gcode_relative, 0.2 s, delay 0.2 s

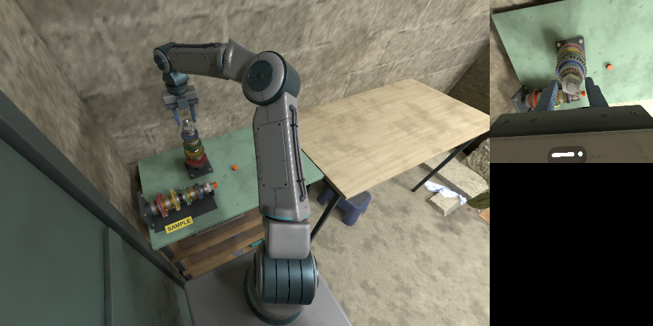R 648 55 276, 1 0 -100, -6 -100 0, 45. Camera -5 117 747, 60 -27 -76, -42 -91 0

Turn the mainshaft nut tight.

G91 G1 X0.5 Y-0.7 Z0.4 A0.0 B0.0 C0.3 S15.1
